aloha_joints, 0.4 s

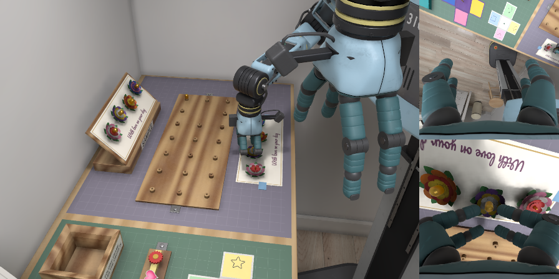R joints -23 50 -16 126 -145 84 135, 275 -275 12, 0 0 -100, 15 99 0, 21, tips 19 -19 109, 19 18 109, -19 16 108, -19 -16 108. L joints 140 63 -105 124 -54 103 -28, 330 220 440, 0 0 -100, 0 -100 0, 112, tips 19 66 131, 19 -66 131, -19 -66 131, -19 66 131. Torso joints 787. Base. Camera 534 523 715, -15 -77 -62, -98 20 -2
[2.444, 1.102, -1.826, 2.166, -0.950, 1.793, -0.486, 1.00, 0.019, 0.066, 0.131, 0.019, -0.066, 0.131, -0.019, -0.066, 0.131, -0.019, 0.066, 0.131, -0.404, 0.866, -0.276, 2.198, -2.536, 1.457, 2.362, 0.19, 0.019, -0.019, 0.109, 0.019, 0.018, 0.109, -0.019, 0.016, 0.108, -0.019, -0.016, 0.108, 0.787, 0.000, 0.000, 0.000]

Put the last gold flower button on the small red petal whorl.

[2.444, 1.101, -1.826, 2.165, -0.950, 1.793, -0.486, 1.00, 0.019, 0.066, 0.131, 0.019, -0.066, 0.131, -0.019, -0.066, 0.131, -0.019, 0.066, 0.131, -0.431, 0.936, -0.158, 2.197, -2.421, 1.457, 2.310, 0.18, 0.019, -0.018, 0.109, 0.019, 0.018, 0.109, -0.019, 0.019, 0.109, -0.019, -0.019, 0.109, 0.787, 0.000, 0.000, 0.000]
